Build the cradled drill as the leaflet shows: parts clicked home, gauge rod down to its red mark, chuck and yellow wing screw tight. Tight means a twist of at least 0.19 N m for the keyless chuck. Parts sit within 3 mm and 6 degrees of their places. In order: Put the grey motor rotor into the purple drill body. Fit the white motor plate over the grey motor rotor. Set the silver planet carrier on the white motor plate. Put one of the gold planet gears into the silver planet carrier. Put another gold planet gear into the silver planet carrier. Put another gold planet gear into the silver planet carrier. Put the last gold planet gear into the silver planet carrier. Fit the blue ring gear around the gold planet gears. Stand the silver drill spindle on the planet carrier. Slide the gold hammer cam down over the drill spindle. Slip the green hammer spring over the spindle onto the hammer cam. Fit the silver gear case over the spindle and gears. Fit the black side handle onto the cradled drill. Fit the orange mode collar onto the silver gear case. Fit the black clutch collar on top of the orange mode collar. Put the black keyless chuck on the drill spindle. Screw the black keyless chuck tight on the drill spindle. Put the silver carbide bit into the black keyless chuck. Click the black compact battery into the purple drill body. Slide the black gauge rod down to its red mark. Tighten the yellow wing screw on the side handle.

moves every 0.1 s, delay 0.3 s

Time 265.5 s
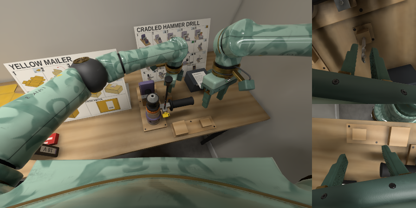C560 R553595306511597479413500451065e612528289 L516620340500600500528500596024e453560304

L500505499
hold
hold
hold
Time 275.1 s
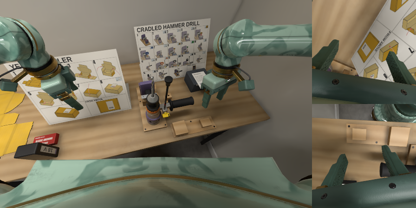C560 R553595306511597479413500452065e613528289 L422591306500600501444499583090e366538260

L477507485500482500500
L477507483500481500500
L477506482500481500500
L477506481500482500500
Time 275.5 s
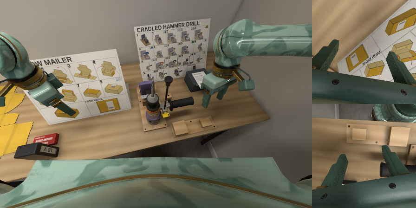C560 R553595306511597479413500452065e612528289 L412594300500600500423500564090e362538248

L477507480499482500500
L476507478499482500500
L475507476500482500500
L474507473500481500500
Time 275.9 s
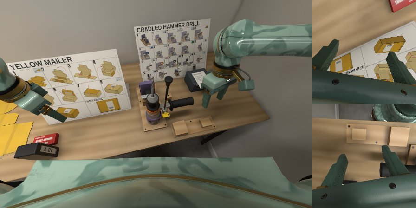C560 R553595306511597479413500452065e612528289 L402597292500600500408500540090e360536233

L474507472500481500500
L475507471500481500500e509496458
L476507470499482500500e511497460
L477507471500482500500e513495462
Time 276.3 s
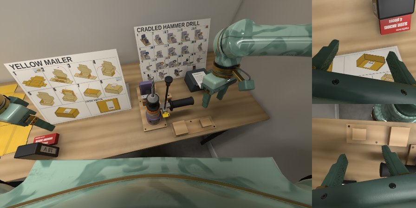C560 R553595306511597479413500452065e612528289 L391600280500600500401500512090e362533215

L480508472500482501500e514497467
L485508479500485501500
L491507487499490500500
L496505493499495500500
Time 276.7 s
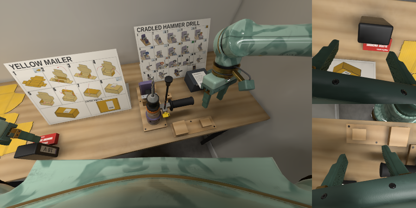C560 R553595306511597479413500452065e613528289 L381603267500600500401500485090e367532198

hold
hold
hold
L500507502500501500500
